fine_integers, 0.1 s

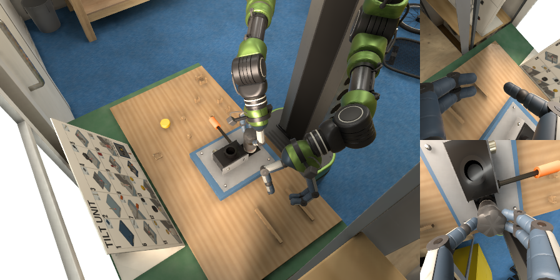R 424 181 117, -2 -9 -100, -18 -98 9, 38, tips 0 -27 145, 12 28 146, -12 27 146. L 518 413 203, 60 26 -76, 63 -74 24, 40, tips 0 29 130, 12 -28 130, -12 -28 131. Base. Camera 792 575 886, -27 -49 -83, -85 53 -4
42398,18061,11675,30417,-2745,-230,3759,0,-2712,14477,1152,2766,14635,-1151,2747,14638,51798,41335,20294,-27133,-11340,-10848,3993,0,2938,12980,1151,-2766,13030,-1152,-2764,13050,0,0,0

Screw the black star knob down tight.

42394,18108,11697,29459,-8398,-395,2294,0,-79,13553,1152,494,13935,-1151,659,13972,51802,41341,20294,-27127,-11337,-10855,3970,0,2945,12973,1151,-2777,13020,-1152,-2775,13041,-5,-24,-4
